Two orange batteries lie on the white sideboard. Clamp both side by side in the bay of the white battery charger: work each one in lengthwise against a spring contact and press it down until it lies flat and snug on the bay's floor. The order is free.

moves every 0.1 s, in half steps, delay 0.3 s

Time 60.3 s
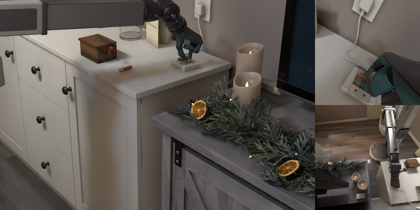C525 R526659692493599512585500553000t516537622i516564622m507532570r492528565l482531556e486607656

Rt500492500i499505500m500500503r500501505l500500506
Ri499503500m499502510r500501506l500500510
Rt500495500i499500500m499501507l500500506
Ri500499500m499503511r499501503l500500506
Ri500499500r499501503l500500505
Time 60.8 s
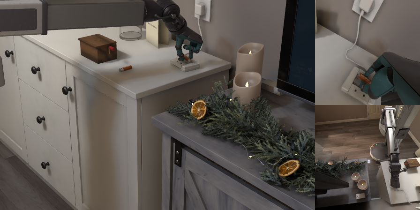C525 R526658692493599512585500553004t516531622i515568623m507532572r492529568l483531560e486607656

R499496496m500503507r499501503
R499492496r500501503
R499486497r500501503l500501502
R495482496
R489484494l500501502
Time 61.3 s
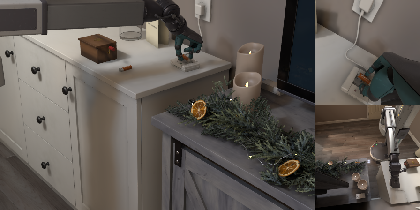C525 R526658692493599512585500553009t515528622i515567623m506536585r491531575l482530568e486607656

R484486491
R482490490l500501501
R484496491
R489504494
R495508496
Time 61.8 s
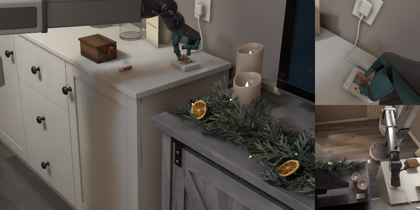C525 R524655691493599512585500553009t515528622i515567623m506536586r491531578l482531570e484604655

R499510497
R499512497
R499514497i500499500
R499516497499500502500
R501516496
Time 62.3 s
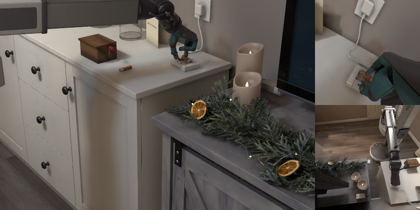C525 R522656690493599512585499553009t515528622i515568623m506536586r491531578l482532570e481605654

R499518496
R499516496i500498500
hold
hold
R497516495i500498500
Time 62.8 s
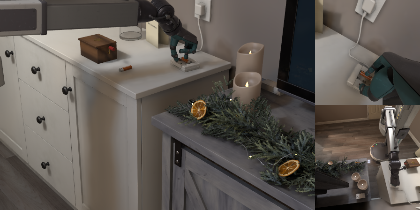C525 R522658690494599513585499553009t515528622i515568623m506536586r491531578l482532570e481607654

Ri500498500
R497508495t500497500i500501500
R497496495t500493500i500505500
R487480494497500503500t500490500i500510499
R469462492496498501500t500489500i500515499
R442456490494496500500t500489500i500513500
R419464484494494500500
